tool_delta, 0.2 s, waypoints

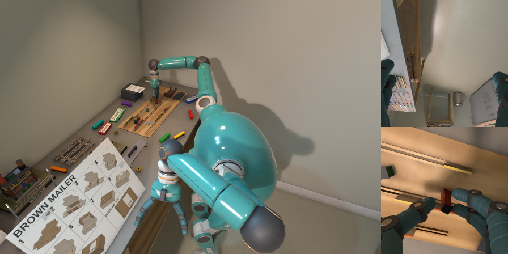R -191 804 1300, 0 100 0, 7 0 100, 22, tips 0 -20 146, 12 19 147, -12 19 147. L -47 659 334, -9 88 -47, 98 -1 -20, 126, tips 0 75 145, 12 -74 147, -12 -74 147. Base. Camera 866, 4 63 78, 100 -6 0

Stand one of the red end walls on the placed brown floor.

R500501513499499500499t500501500i500500500m500500500 L500500500500500500500 B500501500
